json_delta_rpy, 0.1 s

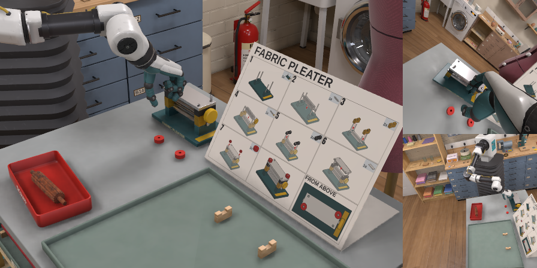R 416 -437 118, 0 0 -100, 82 58 0, 38, tips 16 22 124, 23 74 125, 6 75 125, -10 40 65, -21 39 59. Base. Camera 434 -1702 786, 5 85 -52, 100 -6 0

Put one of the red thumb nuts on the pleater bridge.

{"arm": {"position": {"x": -3.1, "y": -3.5, "z": -16.6}, "grip": 0.38, "thumb": {"thumb_x": -1.7, "thumb_y": -10.9, "thumb_z": 2.5}, "index": {"index_x": 0.7, "index_y": 6.3, "index_z": 1.7}, "middle": {"middle_x": 0.2, "middle_y": 6.5, "middle_z": 1.7}, "ring": {"ring_x": 0.0, "ring_y": -0.1, "ring_z": 1.6}, "little": {"little_x": 0.1, "little_y": 0.0, "little_z": 1.6}}}
